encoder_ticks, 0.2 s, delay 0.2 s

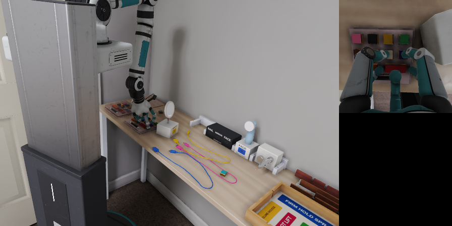R joints 0 71 123 11 -33 155, 415 -24 32, 29 -10 -95, -93 -27 -25, 51, tips 0 -36 147, 34 -11 147, 26 35 146, 12 -17 93, -39 -13 147. Torso joints 929. Base. Camera -567 -613 625, 83 38 -42, 45 -89 9
2046,2861,3453,2175,1678,3811,51,0,-36,147,34,-11,147,26,35,146,12,-17,93,-39,-13,147,929,0,0,2048

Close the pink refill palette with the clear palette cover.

2045,2853,3460,2175,1680,3811,49,0,-36,147,34,-11,147,24,33,147,12,-17,94,-37,-12,147,930,0,0,2048
